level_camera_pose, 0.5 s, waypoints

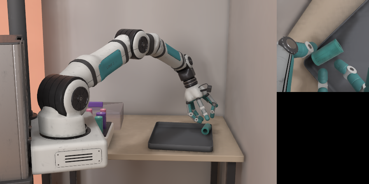R 288 482 1669, 40 91 -14, -86 42 30, 41, tips 0 -28 147, 113 -37 129, 17 23 147, -17 23 147, -113 -36 129. Base. Camera 554, 0 22 98, 100 0 0
R572621667540591486414542530041t500500500i500500500m500500500r500500500l500500500 B500500500

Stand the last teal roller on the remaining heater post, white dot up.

R572631668540590485415543531040
